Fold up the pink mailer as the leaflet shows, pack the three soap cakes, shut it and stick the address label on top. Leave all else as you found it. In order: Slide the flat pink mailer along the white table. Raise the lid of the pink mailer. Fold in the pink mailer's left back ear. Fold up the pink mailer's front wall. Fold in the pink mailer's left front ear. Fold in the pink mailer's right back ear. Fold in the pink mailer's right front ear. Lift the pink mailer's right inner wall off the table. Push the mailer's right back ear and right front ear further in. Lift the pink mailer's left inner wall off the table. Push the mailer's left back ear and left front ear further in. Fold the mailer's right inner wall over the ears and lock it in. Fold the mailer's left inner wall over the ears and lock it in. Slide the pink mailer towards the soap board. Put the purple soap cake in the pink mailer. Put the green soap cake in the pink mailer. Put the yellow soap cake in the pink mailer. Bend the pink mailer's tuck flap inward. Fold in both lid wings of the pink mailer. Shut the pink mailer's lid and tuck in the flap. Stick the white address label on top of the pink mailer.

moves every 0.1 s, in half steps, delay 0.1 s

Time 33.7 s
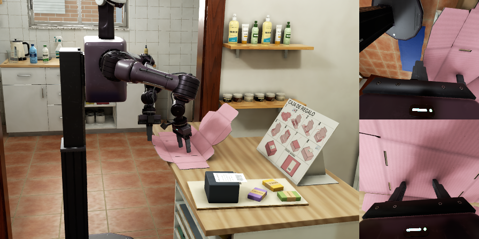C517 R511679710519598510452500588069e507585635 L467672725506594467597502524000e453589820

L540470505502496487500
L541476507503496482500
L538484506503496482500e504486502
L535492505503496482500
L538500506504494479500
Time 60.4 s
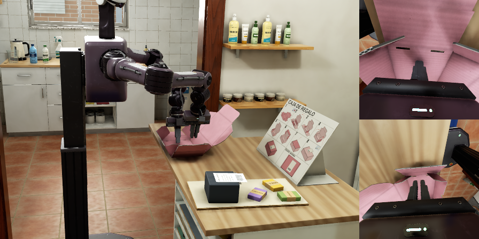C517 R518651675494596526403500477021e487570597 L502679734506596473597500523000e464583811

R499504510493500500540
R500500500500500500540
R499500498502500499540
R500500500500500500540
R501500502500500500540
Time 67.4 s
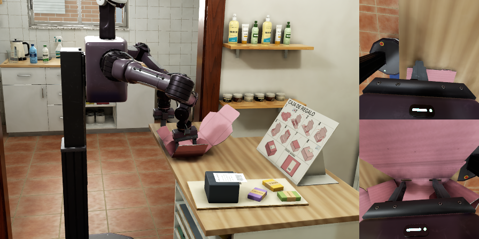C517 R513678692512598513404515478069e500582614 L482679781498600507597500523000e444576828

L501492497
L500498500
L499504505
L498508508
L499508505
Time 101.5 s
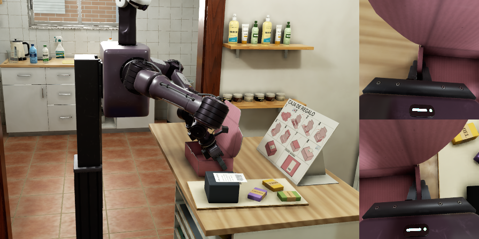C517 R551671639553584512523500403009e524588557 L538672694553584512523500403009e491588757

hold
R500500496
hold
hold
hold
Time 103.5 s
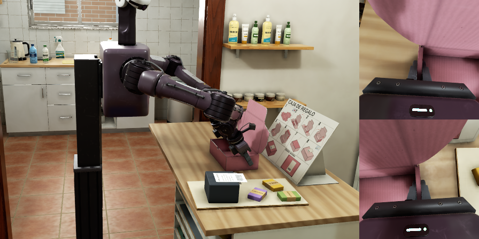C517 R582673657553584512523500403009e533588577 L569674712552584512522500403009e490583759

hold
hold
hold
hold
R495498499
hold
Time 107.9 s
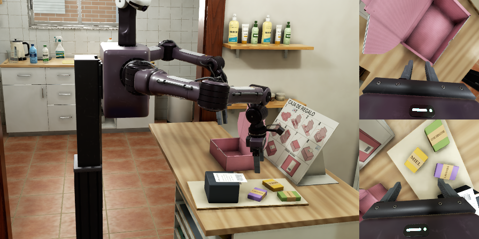C517 R581657612514599503468508406096e525573555 L556646713513596476428492431031e483565767

B503510497
hold
hold
R494498494
hold
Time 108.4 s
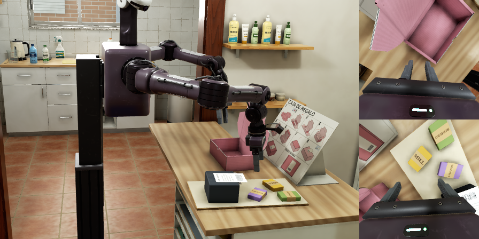C517 R581657615514599503467507406096e524573557 L556646717513596475428492431031e484565770

hold
hold
hold
hold
hold
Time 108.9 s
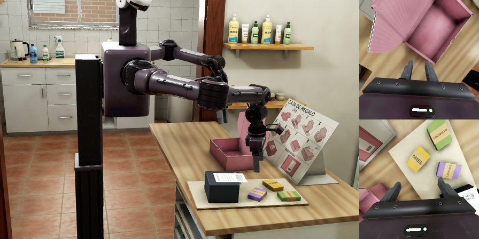C517 R581657614514599503467508406096e524573557 L556646715513596476428492431031e484565770

hold
R503502482504504500500 L486498492497486502500
R507506468507510500500 L475498484491474505500
R502506467505510501500 L470500480490470506500
R494502469502510503500 L470500480488470507500
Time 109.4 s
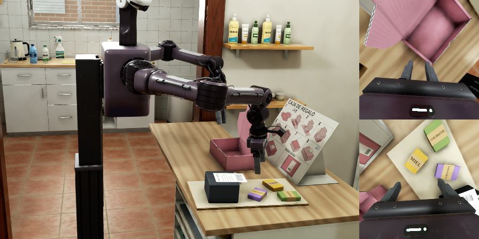C517 R582658611514599505464510407096e522574555 L554646714514596474435489424031e482566771

R486496455500514507500 L470502480488468507500
R479490440498516513500 L472504479489468504500
R474484427494520517500e491476489 L471504478489470504500
R471482426492520518500 L468504477488470507500
R480486454495512512500e498476501 L465500476488470507500
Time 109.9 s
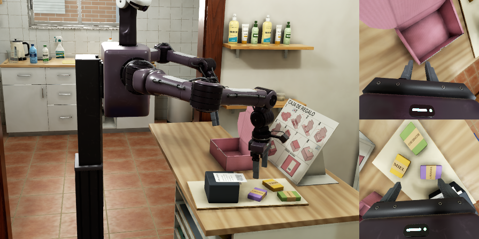C517 R578656594504600502449503414096e518570549 L545647707518593468464476410031e475572776

Re506482506 L463500475490470506500
R498496501 L459500477490470506500
L459502477490470506500
L458500476490470506500
L460498475490470506500
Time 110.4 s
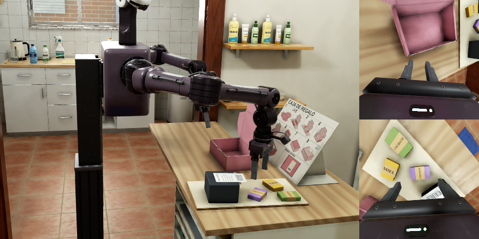C517 R577655590500600501446500416096e518568549 L535647700522591464494465407031e469574779

L462500474490470506500
L465502476490472506500
L479500487493482504500
hold
L498498501
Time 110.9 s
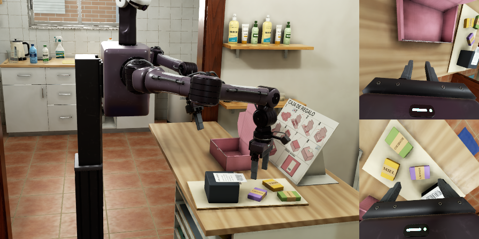C517 R577655590500600500446500416096e518568549 L528647695526589463517458411031e466576780

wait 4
R497498502 L497500502
hold
hold
hold
R497532499e508504509
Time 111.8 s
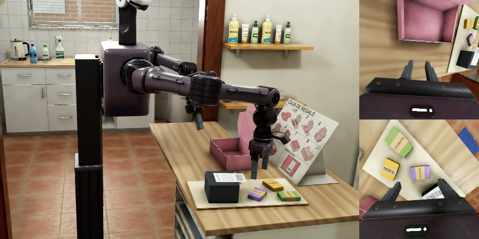C517 R577655591500600500446500416096e518568549 L528647695526589463516458411031e466576780

R496564498e512508514
R498566497
R498554497
R496546498
R496536500499498498500
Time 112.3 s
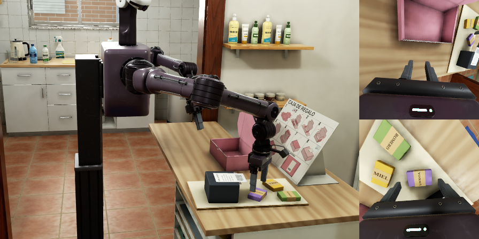C517 R576670590500600500446500416096e520572552 L528647695526589463516458411031e466576780

R496532500
R498530501500500500500
R498518501
hold
hold
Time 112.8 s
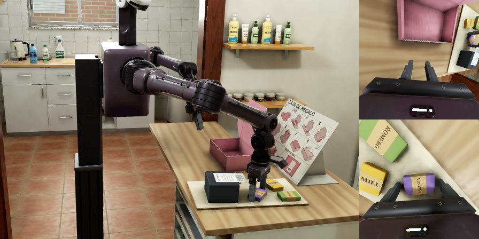C517 R576678590500600500446500416096e521575553 L528647695526589463516458411031e466576780

R496496500500500500474
hold
R498498501
hold
hold
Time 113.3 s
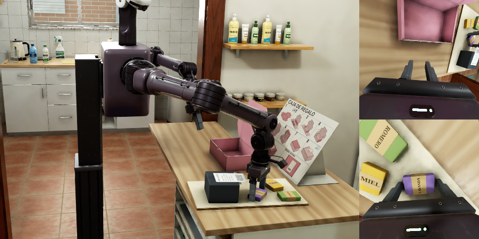C517 R576678590500600500446500416081e521575553 L528647695526589463516458411031e466576780

hold
hold
R497498499499500498496
hold
R497498499500500500500
hold
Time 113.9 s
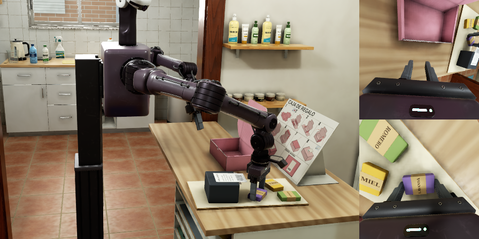C517 R576678590500600500446500416074e521575553 L528647695526589463516458411031e466576780

hold
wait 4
R497472502
R499448505
R502448515501500497500
R503462526501502497500
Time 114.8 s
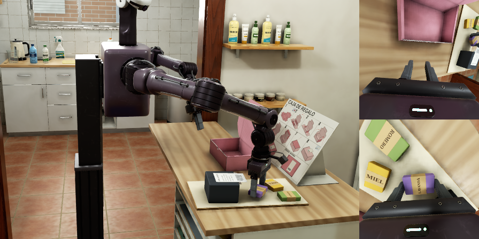C517 R577671591500600500446500416074e520572552 L528647695526589463516458411031e466576780

R507476544501502495500
R513484562503502494500
R510488570503502494500
R506488575506502494500e525494532
R499486574509504495500
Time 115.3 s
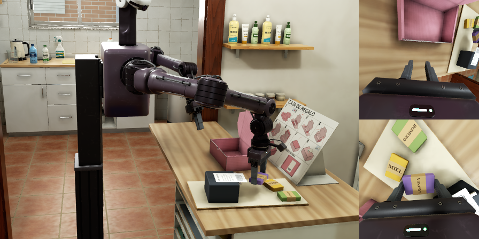C517 R579666605505600502445505417074e524571558 L528647695526589463516458411031e466576780

R493484571507504496500
R485484571508506498500
R484482576510508501500
R478480582508510507500
R471478590508514509500
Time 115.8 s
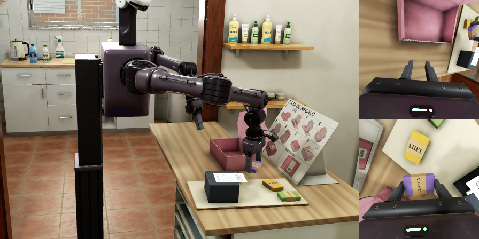C517 R577662624507599509441512420074e528571562 L528647695526589463516458411031e466576780

R469478594504518511500
R468480592503520512500e530486573 Le505500497
R472482592500522512500e531466586 Le504500500
R477482592495524512500e526466598
R480486590492526509500e520474604
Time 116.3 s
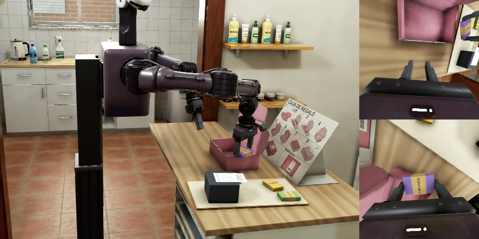C517 R569657652498599511425506434074e536566585 L528647695526589463516458411031e466576780

R482490589492528507500e513486606
R482496589491528505500e505492608
R485500590492530502500e496492613
R485504590493530500500e488500611
R484506585494530497500e480504606
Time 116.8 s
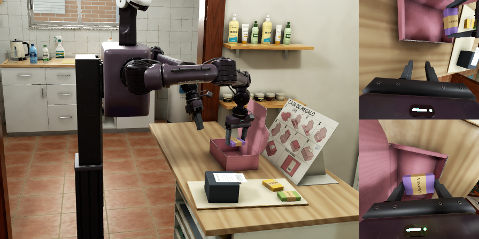C517 R565656678495600504410497457074e537563614 L528647695526589463516458411031e466576780

R483510583493530492500e474512603
R482512577495528491500e469520594
R487508545499516494500
R495502512501506497500 L498498497
hold
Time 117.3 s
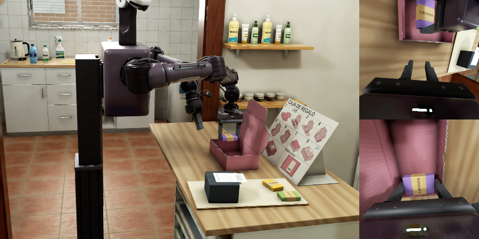C517 R561658697500600500402500478074e531566632 L527647696526589462516458411031e466576780

hold
hold
hold
R496498498
R497498495
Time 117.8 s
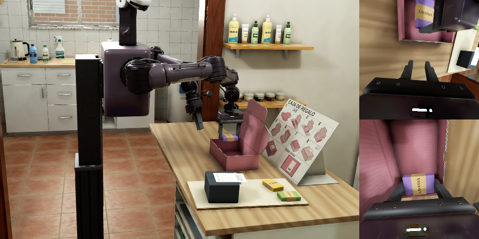C517 R562658696500600500402500479074e531566632 L528647695526589463516458411031e466576780

hold
hold
hold
hold
R498526497
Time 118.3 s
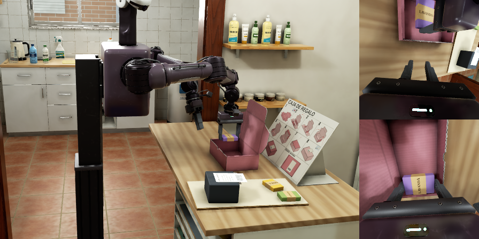C517 R562659696500600500402500478074e531566632 L528647695526589463516458411031e466576780

R497556495
R497566495500498500500
R498558497
R495546496
R496534498
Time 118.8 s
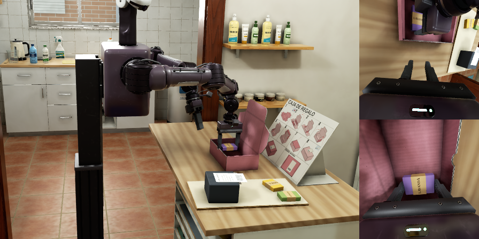C517 R562673696499600500403499478074e530575634 L528647695526589463516458411031e466576780

R498526497
R498520497499500498510
R498510497500500500508
hold
hold
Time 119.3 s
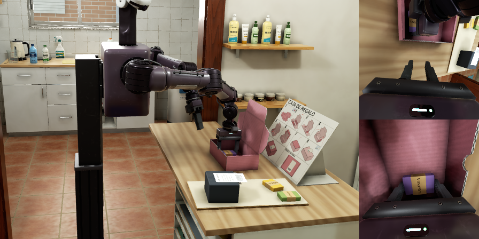C517 R562679696500600500403500478074e529579636 L528647695526589463516458411031e466576780

hold
hold
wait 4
R497498495
hold
hold
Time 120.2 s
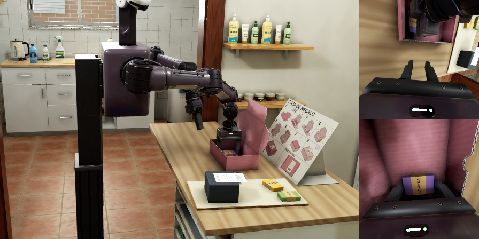C517 R562679696500600500403500478082e529578635 L528647695526589463516458411031e466576780

hold
R496474498
R496448498
R497430495
R498424492
R502434483500494500500e507454484
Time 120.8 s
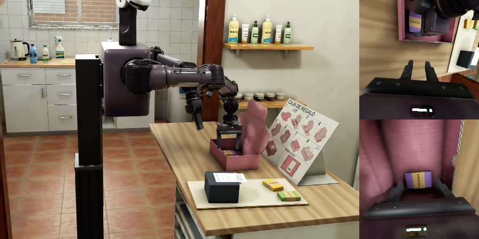C517 R562667695500600500403500478082e532570632 L528647695526589463516458411031e466576780

R505452469500488500500
R511464447500480500500
R517468430500474500500
R519472420502470499500
R518478418501468497497
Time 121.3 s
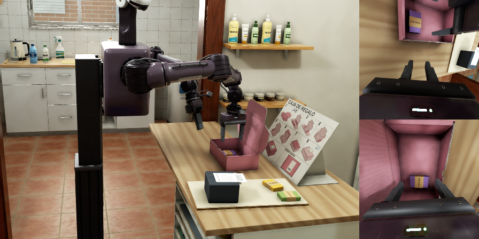C517 R565655683500600500408501461082e536560616 L528647695526589463516458411031e466575780

R519482420501470497500
R520486422501470497500
R520490419500470496500
R522494414500470496500e494478441
R523498411500468496500
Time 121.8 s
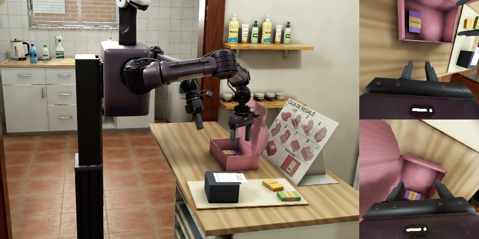C517 R571652661504600502424504436079e536554596 L528647695526589463516458411031e466576780

R526502409499468494500
R527506406498468492500
R528510405498466492497
R532512408496466493500
R533512409496466493500e487520445
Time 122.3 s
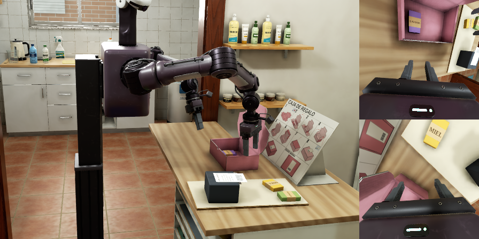C517 R579654635509600502448506415079e532552579 L528647695526589463516458411031e466576780

R534512411496466493500e487528445
R537512412496466493500e486528452
R538508414496466493500e486518464
R539502415494466494497e486518469
R541496414494466497500e492518479
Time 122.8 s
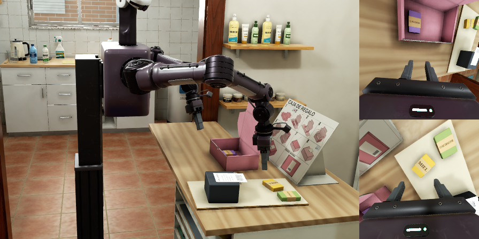C517 R589657613514599502475506403076e528557567 L528647695526589463516458411031e466576780

R541494414494466497500e494510485
R541492414494466497500e497514490
R538488418495470499500e500514496
R522490450497482499500e504510502
R505496485e503502505
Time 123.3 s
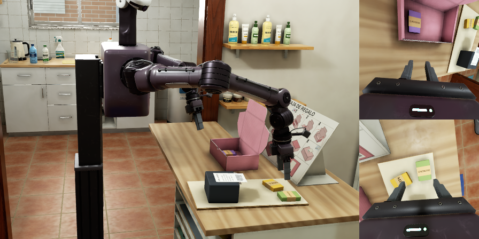C517 R602655588516599502508500400073e526560560 L528647695526589463516458411031e466576780

Re504500507
R496496505
R498502504500498500500
R501532502
R507560500500496500500
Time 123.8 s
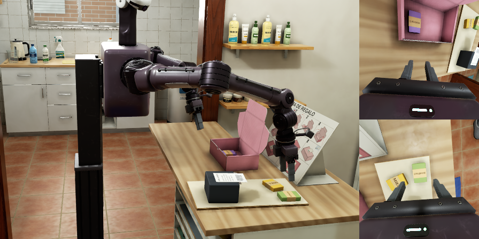C517 R602656588516599502510500401073e526562561 L528647695526589463516458411031e466576780

R507564500
R505554501499498498500
R503542501499498498500e510538517
R501534502
R502532499
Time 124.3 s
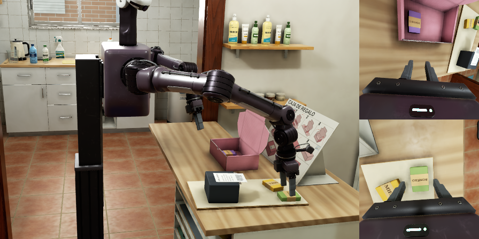C517 R605672588515599502513500401073e529571566 L528647695526589463516458411031e466575780

R503530501
R501516502
hold
R497496499
R497496499500500500472
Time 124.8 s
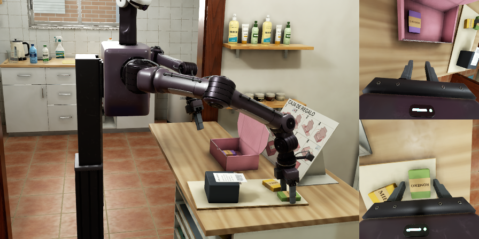C517 R606677588516599502513500401073e530573567 L528647695526589463516458411031e466575780

hold
hold
hold
R496498500
R496498500
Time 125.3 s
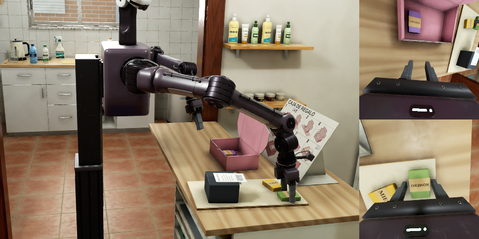C517 R606677588516599502513500401050e530573568 L528647695526589463516458411031e466575780

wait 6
R498498504
hold
hold
R497498502
hold
R497494502
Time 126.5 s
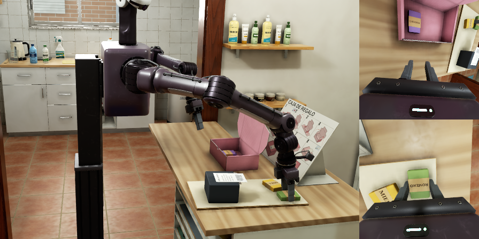C517 R606677588516599502513500401049e530573568 L528647695526589463516458411031e466575780

R497472502
R497448502
R492446514
R486460529498500501500
R479472551496500500500
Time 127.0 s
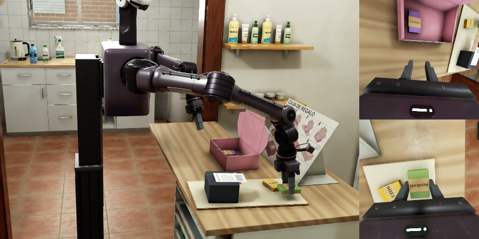C517 R605668591516599502513500401049e529568565 L528647695526589463516458411031e466575780

R471480574
R468482588498500501500
R463484593499498503500
R460482595
R459484593503496501500e515490538
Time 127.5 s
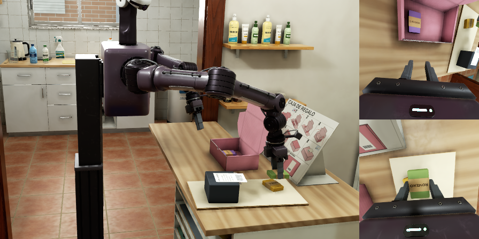C517 R598663610515599500514498401049e531566570 L528647695526589463516458411031e466575780

R458484584504494502500e512488532
R456480576505494501500
R449476576506494499500
R442476575505494497500
R442476572502496496500
